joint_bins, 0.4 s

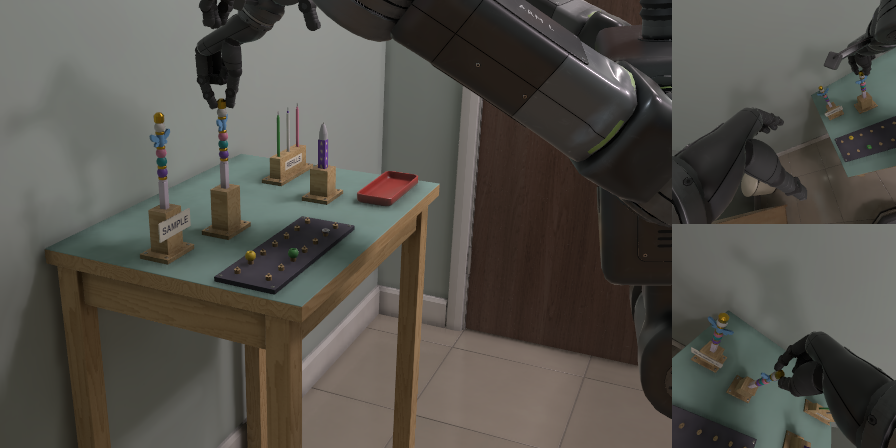R joints 123 30 -111 75 -97 66 -123, 666 -195 214, 0 0 -100, 99 -17 0, 0, tips 7 38 125, 23 57 126, 7 44 74, -10 40 66, -22 41 59. L joints 131 24 -82 90 87 -96 66, 501 54 377, 0 0 -100, -100 0 0, 96, tips 15 12 123, 21 -106 124, 4 -106 125, -13 -107 122, -28 -104 102. Torso joints 206. Camera 155 1012 507, 24 -90 -36, -96 -26 1

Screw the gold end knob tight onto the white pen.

128 128 128 128 128 128 128 0 132 128 127 125 128 128 128 128 128 128 128 128 128 128 128 128 128 128 128 128 128 128 255 128 128 128 128 128 128 128 128 128 128 128 128 128 128 128 128
